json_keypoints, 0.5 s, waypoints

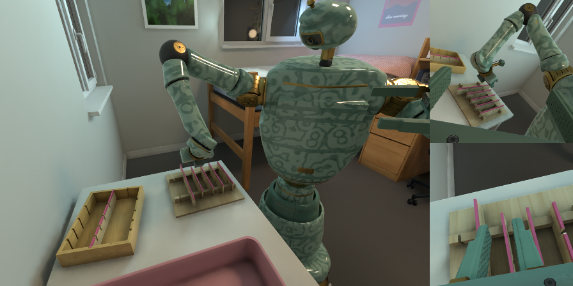R 255 -435 107, -58 -41 -70, -58 81 1, 26. L 432 51 409, -19 -98 -7, -95 16 28, 110. Base. Camera 892 -161 520, -86 -25 -44, -27 96 -1
{"right": {"points": [325.1, -385.7, 191.7, 268.9, -453.4, 106.8, 242.1, -416.1, 107.3]}, "left": {"points": [454.3, 168.4, 417.3, 370.4, 61.3, 427.5, 493.2, 40.4, 390.5]}, "base": [0.0, 0.0, 0.000]}

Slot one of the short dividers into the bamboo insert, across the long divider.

{"right": {"points": [326.0, -385.2, 133.9, 270.4, -453.6, 49.3, 243.3, -416.4, 49.5]}, "left": {"points": [453.9, 168.6, 417.4, 370.0, 61.5, 427.6, 492.9, 40.6, 390.7]}, "base": [-0.1, -0.1, 0.000]}
